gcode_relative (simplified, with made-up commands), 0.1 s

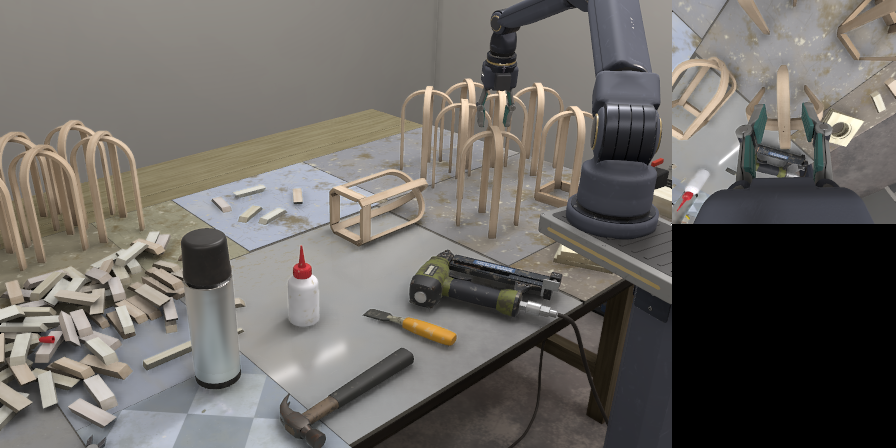R 642 -214 256, 13 -8 -99, -49 -87 0, 46. Camera -546 820 736, 80 -42 -44, -47 -88 -1

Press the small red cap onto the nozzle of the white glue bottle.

G91 G1 X0.8 Y-0.5 Z-5.8 A0.0 B0.0 C0.0 S6.0
